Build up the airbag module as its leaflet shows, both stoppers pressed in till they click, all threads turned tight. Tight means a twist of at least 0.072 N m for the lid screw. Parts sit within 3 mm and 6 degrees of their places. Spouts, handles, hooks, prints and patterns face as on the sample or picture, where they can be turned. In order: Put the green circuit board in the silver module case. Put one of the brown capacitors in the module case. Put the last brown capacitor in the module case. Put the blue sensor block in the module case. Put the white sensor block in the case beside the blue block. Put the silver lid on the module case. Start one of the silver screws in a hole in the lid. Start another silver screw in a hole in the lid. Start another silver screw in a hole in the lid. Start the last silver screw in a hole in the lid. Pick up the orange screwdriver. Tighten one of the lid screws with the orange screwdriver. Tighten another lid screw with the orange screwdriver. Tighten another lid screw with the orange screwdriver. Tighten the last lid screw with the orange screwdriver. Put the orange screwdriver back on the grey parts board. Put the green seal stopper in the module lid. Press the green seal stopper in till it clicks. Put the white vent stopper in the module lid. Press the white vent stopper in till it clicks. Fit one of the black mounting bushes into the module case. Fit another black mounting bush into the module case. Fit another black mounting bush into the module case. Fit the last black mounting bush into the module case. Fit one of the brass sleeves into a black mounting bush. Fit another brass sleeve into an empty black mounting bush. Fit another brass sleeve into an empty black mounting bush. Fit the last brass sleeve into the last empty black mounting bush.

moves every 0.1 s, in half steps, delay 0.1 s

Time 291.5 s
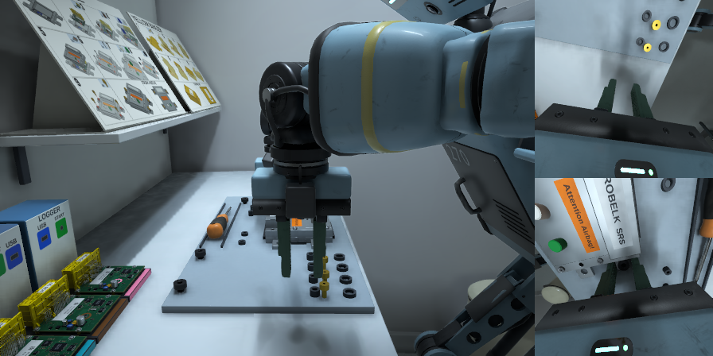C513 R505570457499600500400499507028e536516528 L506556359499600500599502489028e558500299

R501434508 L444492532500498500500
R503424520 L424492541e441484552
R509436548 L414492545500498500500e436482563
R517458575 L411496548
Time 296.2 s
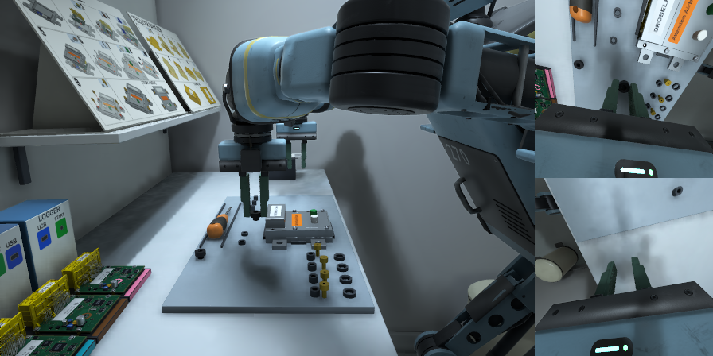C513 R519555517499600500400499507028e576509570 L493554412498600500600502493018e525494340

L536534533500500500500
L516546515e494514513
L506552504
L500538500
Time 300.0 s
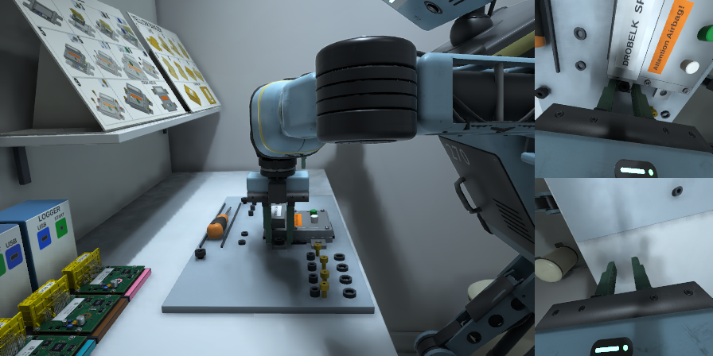C513 R519555517499600500400499507028e576509570 L502570420498600501600502493028e523502346

L497462499500500500503e503474497
L488442496
L473436491
L444450487
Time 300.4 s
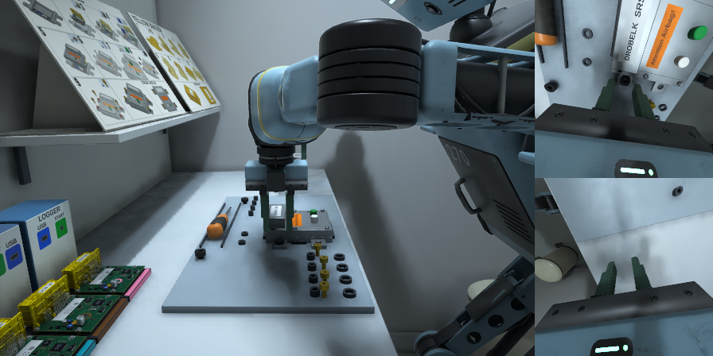C513 R519555517499600500400499507028e576509570 L501563420498600501600502493031e523498345

L418474482499500498500
L408494477e494502519
L406502478e494504524
L411510478e492514529
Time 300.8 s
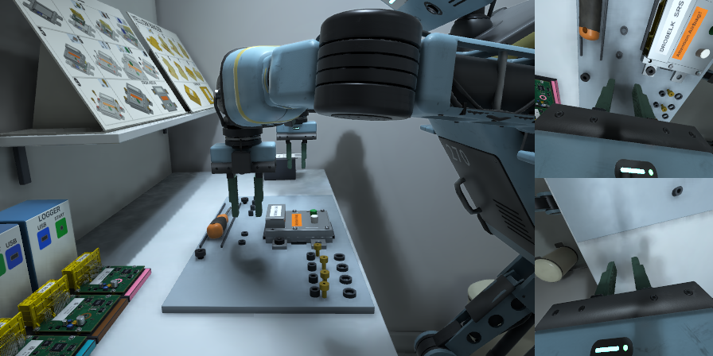C513 R519555517499600500400499507028e576509570 L487555416499600500600501493031e523496347

L418522480e492520531
L437532485
L462538491
L483530496
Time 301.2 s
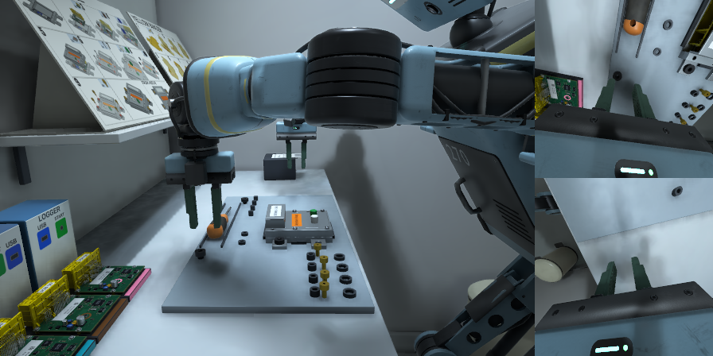C513 R519555517499600500400499507028e576509570 L468559411499600500600501493031e521500354

L496520500
hold
hold
hold
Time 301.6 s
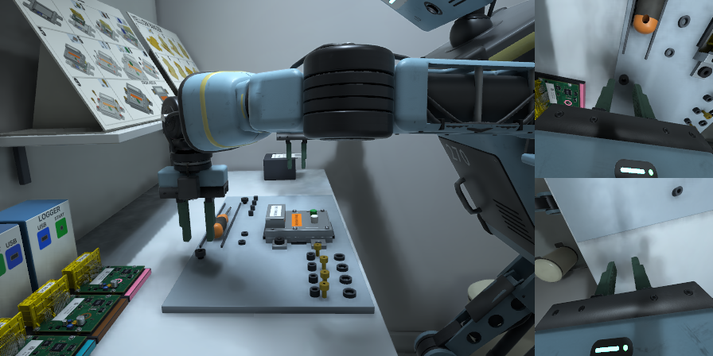C513 R519555517499600500400499507028e576509570 L465564410499600500600501493031e520503355

hold
hold
L500512500
L500524500
L500530500
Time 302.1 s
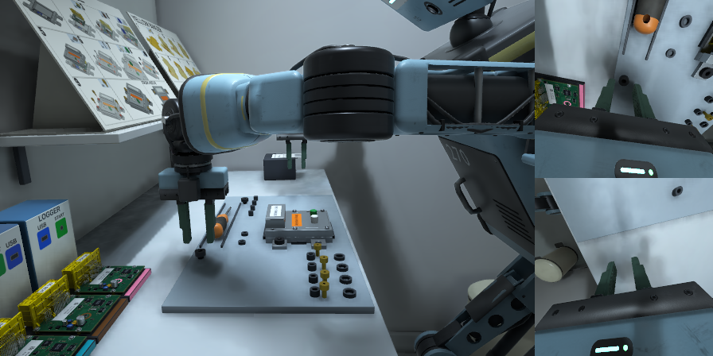C513 R519555517499600500400499507028e576509570 L466565410499600500600501493031e520503355

L501526502
L501518502
L500512500
hold
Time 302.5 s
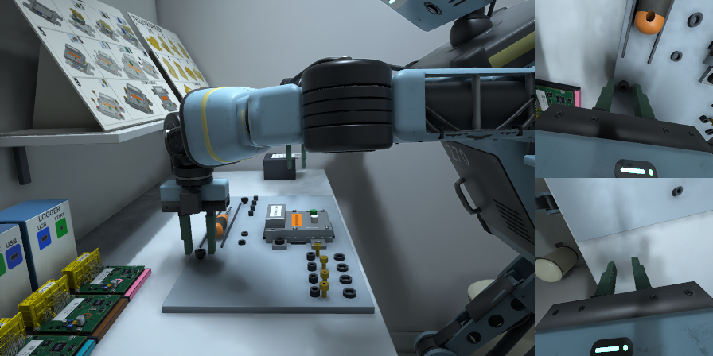C513 R519555517499600500400499507028e576509570 L466570411499600500600501493031e520506356

L500502500
L500500500500500500468
hold
hold
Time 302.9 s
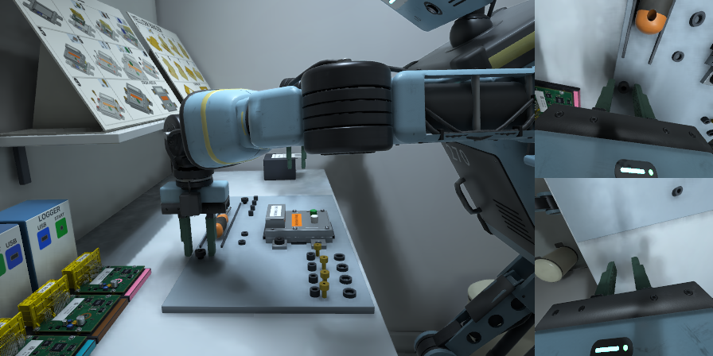C513 R519555517499600500400499507028e576509570 L465571410499600500600501493025e520507356

hold
hold
hold
L502478499
L509456501
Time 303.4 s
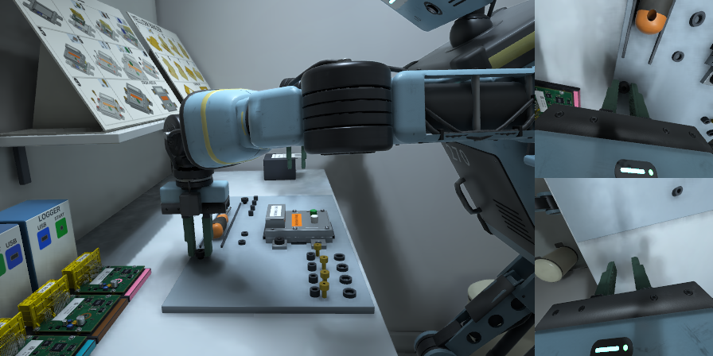C513 R519555517499600500400499507028e576509570 L465571410499600500600501493019e520507356

L534442506e508460476
L566442510e510456464
L588458512e515466454
L601480513e512480459
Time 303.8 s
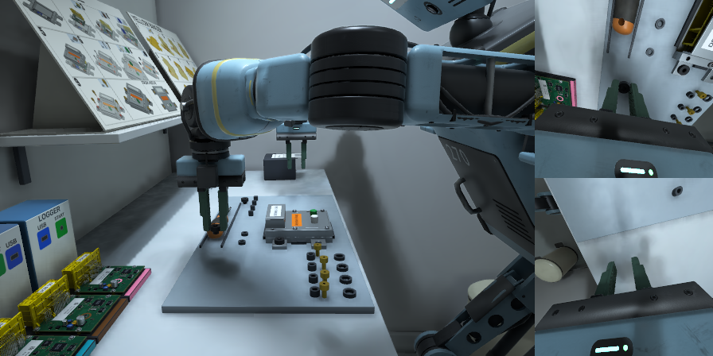C513 R519555517499600500400499507028e576509570 L473560412498600500600502493019e522499351

L606492514e511486466
L606498516e509490473
L606502516e508490482
L604508515
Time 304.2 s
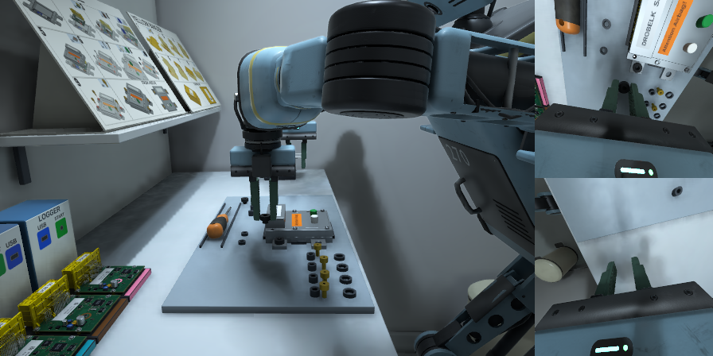C513 R519555517499600500400499507028e576509570 L499557416498600500600502493019e524495343

L595514514
L584520513
L557532509
L529542504500500500500
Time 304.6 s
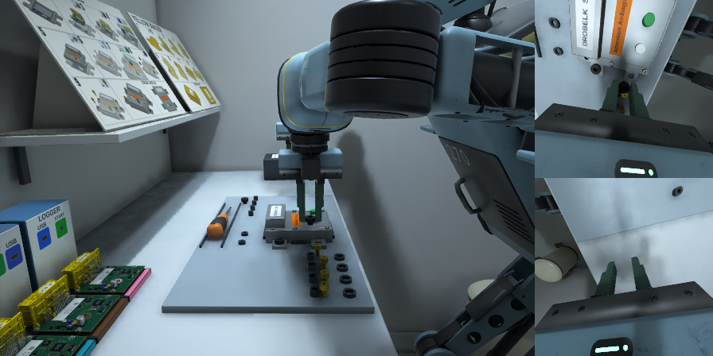C513 R519555517499600500400499507028e576509570 L517560418499600500600501493019e525495341

L511536502e496512508
L503522501
hold
L500504500
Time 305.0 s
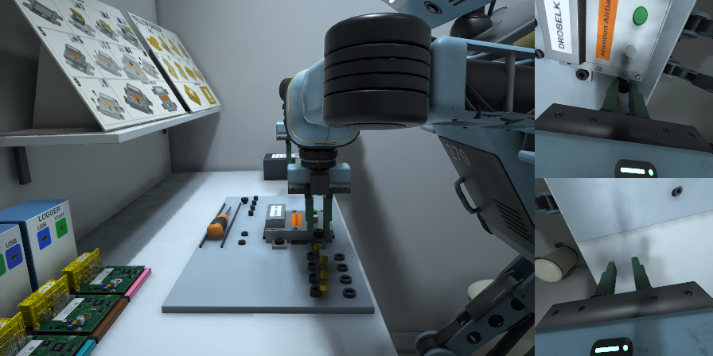C513 R519555517499600500400499507028e576509570 L520567419499600500600501493019e524498343

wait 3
L500502500
L500506500
L500510500
L500512500
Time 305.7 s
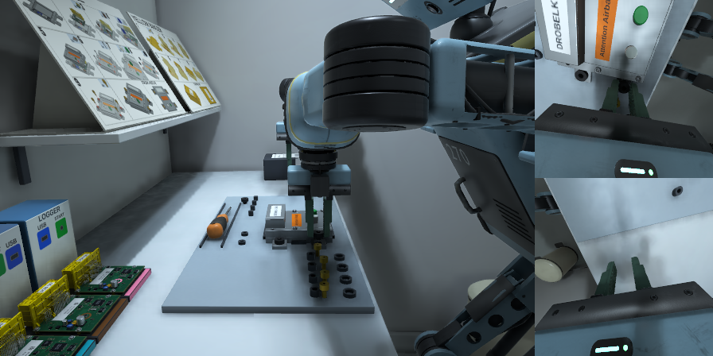C513 R519555517499600500400499507028e576509570 L520568419499600500600501493019e524499343

L500510500
L499510498
L500512500
L500514500
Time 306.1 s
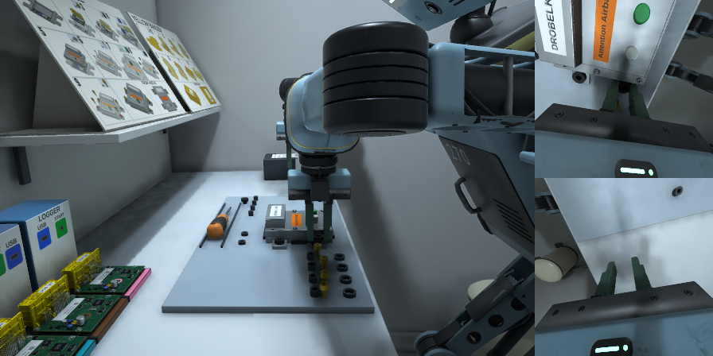C513 R519555517499600500400499507028e576509570 L520570419498600500600502493019e524500343

L500518500
L500520500
L500522500
L500524500
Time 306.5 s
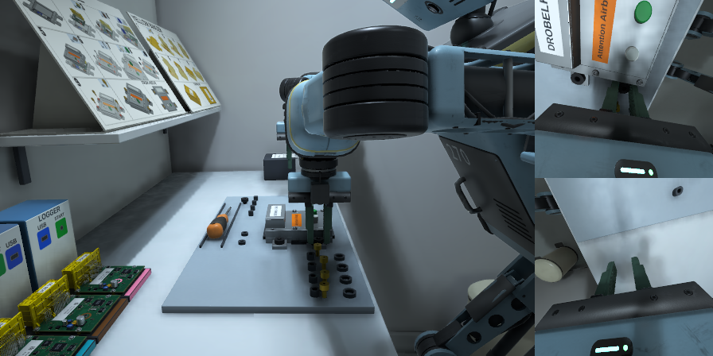C513 R519555517499600500400499507028e576509570 L520571419498600500600502493019e524501343

L500526500
hold
hold
L500516500
L500508500
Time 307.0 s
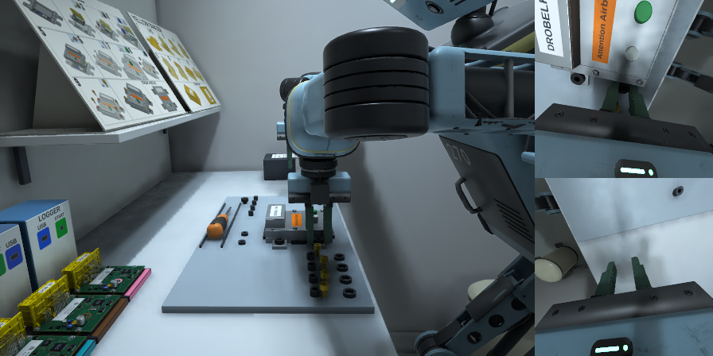C513 R519555517499600500400499507028e576509570 L520571419498600500600502493019e524501343

L500502500
L500498500
hold
hold
L500498500500500500510
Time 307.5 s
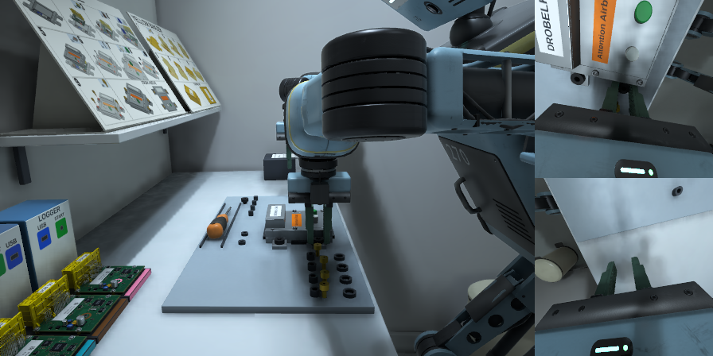C513 R519555517499600500400499507028e576509570 L520571419499600500600501493019e524501343

L500498500500500500509
hold
hold
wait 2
R486496490500498500504 L500480500
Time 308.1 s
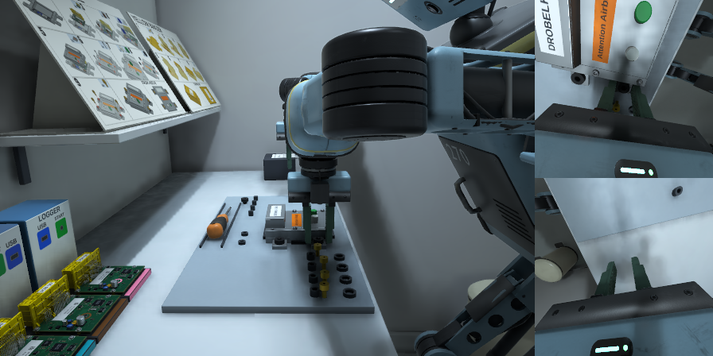C513 R519555517499600500400499507028e576509570 L520571419499600500600501493028e524501343

R468492478500496500500 L499456498
R446490465500490500500 L496434489e510460486
R429490452500484500500 L493424477e517454472
R419494445500482500500 L488434451e526466450
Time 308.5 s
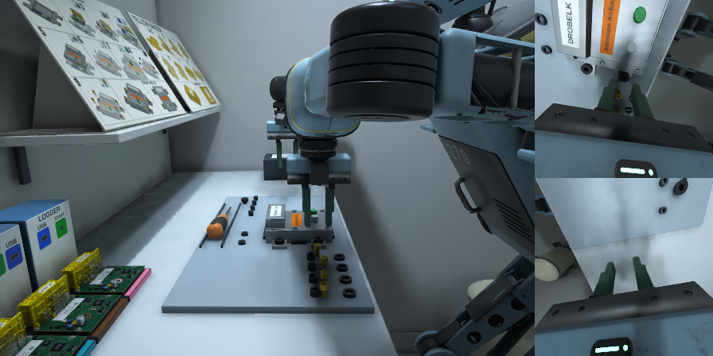C513 R512554513499600500400499503032e568509566 L520562418498600500600502493028e525496341

R418500445500484500500 L483456425e535482429
R418502445501484502500 L480474412
R422512446500484500500 L479488405
R437518457500486500500 L478496406
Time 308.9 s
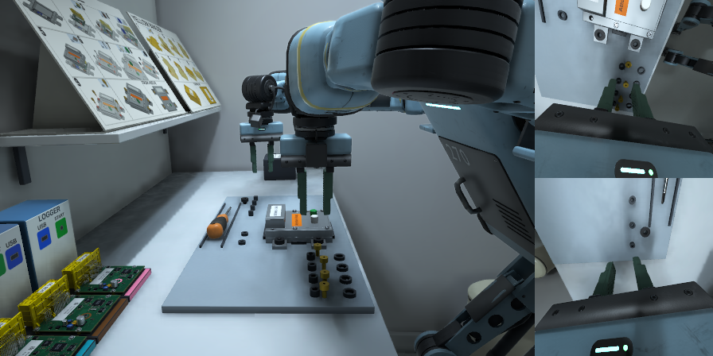C513 R495553500499600500401499490032e552509552 L517551403498600500600502493028e533491327

R455524470501488502500 L477500404
R469532480 L478502406e555512435
R477540485 L478504406e555512441
R488534492 L478508406e556516445
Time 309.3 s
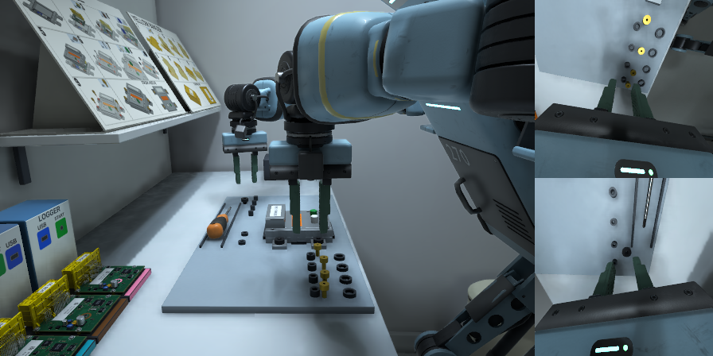C513 R484558493499600500402499481032e543511542 L512551382499600501600501493028e545495311

R497520497 L479512410e553518452
R501508502 L483514427e540518466
L487516447e526514479
L493518469e517508487
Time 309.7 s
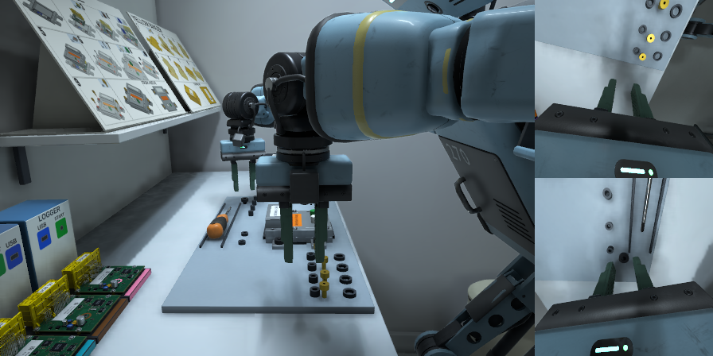C513 R482563491499600500402499481032e543513540 L508553362499600501600501493028e556498301

L495512487
R500500500500498500500
L500502500
hold
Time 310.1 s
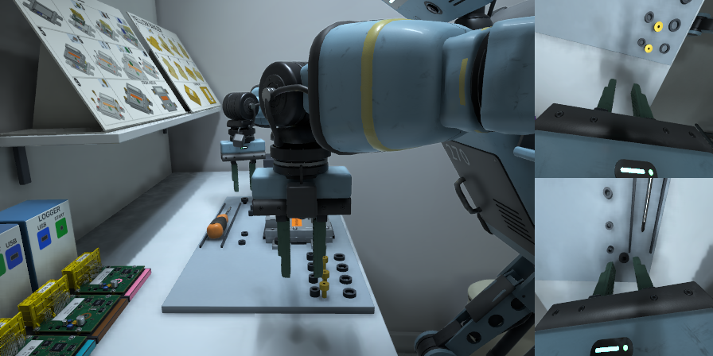C513 R482563492499600500402499481032e543513540 L507556359499600500600501493028e558500299

hold
R500512500
R500524500
R500528500
R500526500
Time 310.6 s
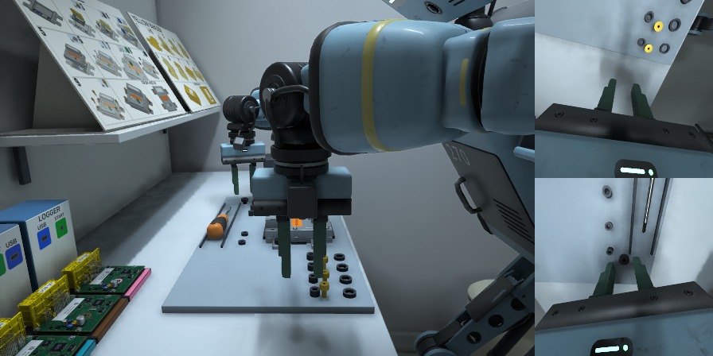C513 R482566492499600500402499481032e543514540 L507556359498600500600502493028e558500299

R500520500
R500512500
R500506500
hold
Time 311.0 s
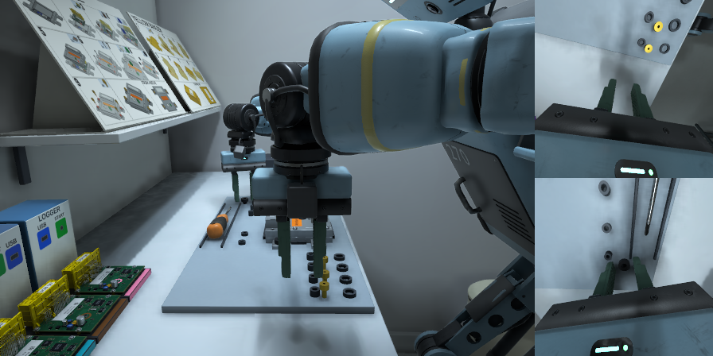C513 R482570491499600500402499481032e543516540 L507556359498600500600502493028e558500299

hold
R500500500500500500468
hold
hold
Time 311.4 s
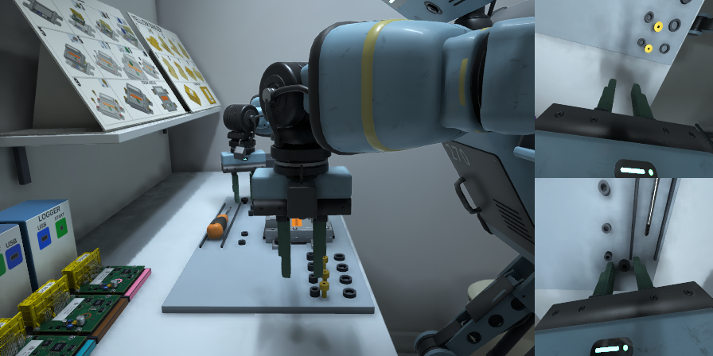C513 R482570491499600500402499481032e543516540 L507556359498600500600502493028e558500299

hold
hold
hold
R500480500
R503458497
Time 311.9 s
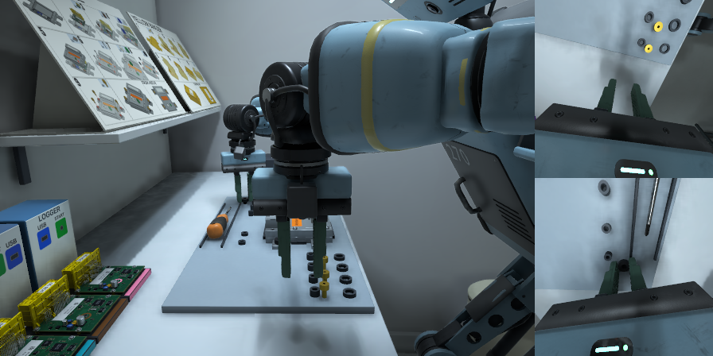C513 R482570491499600500402499481019e543516540 L507556359498600500600502493028e558500299

R519444482500504500500
R540444464500506500500e503468507
R555456447500510500500
R567476439499514498500
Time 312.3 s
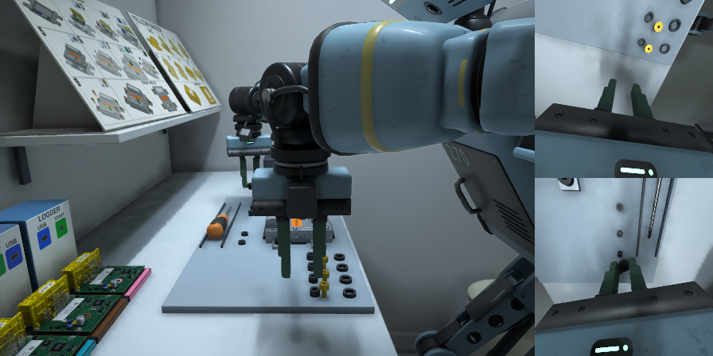C513 R487560488498600500401499483019e543511541 L507556359499600500600501493028e558500299

R572488435499514498500
R575496433499514498500
R575500433498514501500
R573504434498514501500
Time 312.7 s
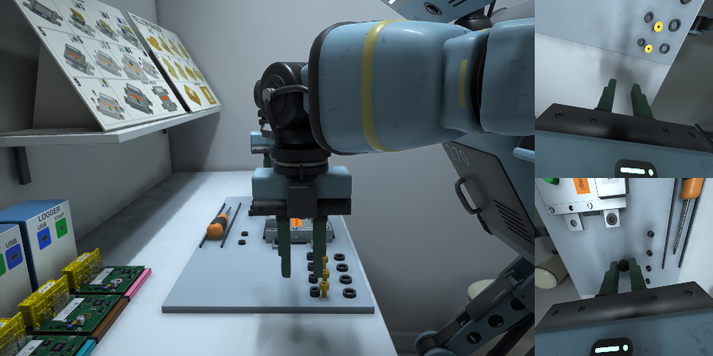C513 R502556474499600500400499493019e542510540 L507556359498600500600502493028e558500299

R569508438499512498500
R562510445499512498500
R550514456499510498500
R535518468499508498500
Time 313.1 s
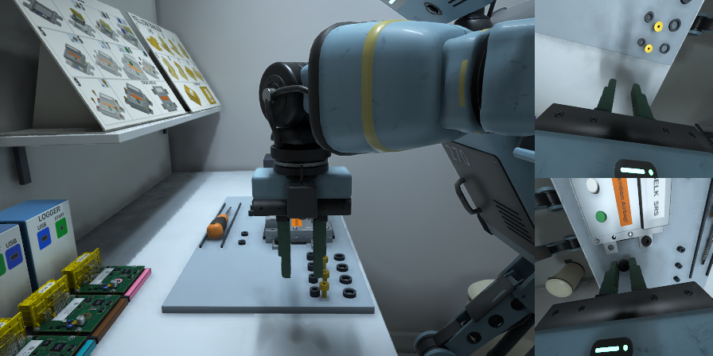C513 R519558460499600500400499504019e539511535 L507556359498600500600502493028e558500299

R522530479
R511538489
R505532496
R502520499e501500504
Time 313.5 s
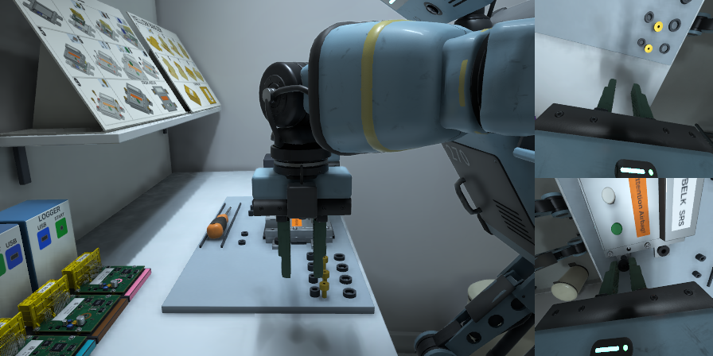C513 R524564456500600500400500507019e538515532 L507556359498600500600502493028e558500299

Re501496502
R498502501
hold
hold
